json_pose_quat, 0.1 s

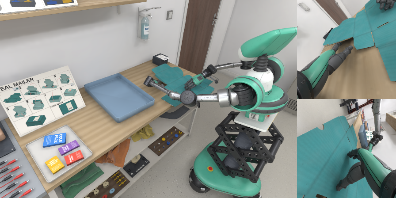R 508 -30 793, 51 2 -86, 1 100 3, 96, tips 14 -14 122, 19 106 123, 4 106 126, -13 107 122, -28 104 102. L 704 220 773, 14 -15 -98, -38 91 -19, 48, tips 69 -88 87, 35 -147 91, 6 -154 101, -23 -148 93, -49 -123 82. Base. Camera -104 1180 1643, 53 -59 -61, -72 -70 5
{"right": {"position": [0.508, -0.030, 0.793], "rotation": [0.265, 0.008, 0.964, 0.013], "gripper": 0.096, "thumb": [0.014, -0.014, 0.122], "index": [0.019, 0.106, 0.123], "middle": [0.004, 0.106, 0.126], "ring": [-0.013, 0.107, 0.122], "little": [-0.028, 0.104, 0.102]}, "left": {"position": [0.704, 0.220, 0.773], "rotation": [0.053, -0.200, 0.975, -0.086], "gripper": 0.048, "thumb": [0.069, -0.088, 0.087], "index": [0.035, -0.147, 0.091], "middle": [0.006, -0.154, 0.101], "ring": [-0.023, -0.148, 0.093], "little": [-0.049, -0.123, 0.082]}, "base": [0.000, 0.000, 0.000]}

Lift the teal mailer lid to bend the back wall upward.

{"right": {"position": [0.509, -0.032, 0.783], "rotation": [0.260, 0.006, 0.966, 0.011], "gripper": 0.091, "thumb": [0.018, -0.008, 0.124], "index": [0.025, 0.105, 0.124]}, "left": {"position": [0.715, 0.218, 0.804], "rotation": [0.108, -0.142, 0.981, -0.082], "thumb": [0.068, -0.088, 0.086], "index": [0.034, -0.147, 0.091], "middle": [0.006, -0.157, 0.097], "ring": [-0.023, -0.147, 0.094]}}
